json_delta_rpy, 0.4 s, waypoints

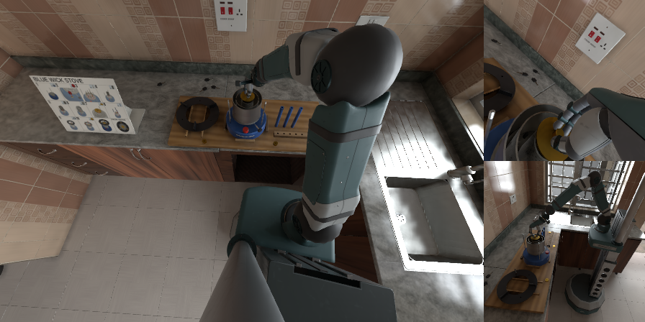R 574 276 261, -3 12 -99, 96 29 0, 8, tips 15 34 124, 24 57 125, 6 57 125. Base. Head 12 67. Camera -3 185 831, 38 8 -92, 20 -98 0

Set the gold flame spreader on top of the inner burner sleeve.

{"arm": {"position": {"x": 0.0, "y": 0.6, "z": -3.5}, "rotation": {"roll": -0.1, "pitch": 0.1, "yaw": 0.0}, "grip": 0.00, "thumb": {"thumb_x": 1.0, "thumb_y": 8.1, "thumb_z": -2.1}, "index": {"index_x": -1.1, "index_y": -4.9, "index_z": -1.8}, "middle": {"middle_x": -0.2, "middle_y": -3.9, "middle_z": -1.8}}, "base": {"forward": 0.1, "left": 0.0, "turn_left": 0.0}}
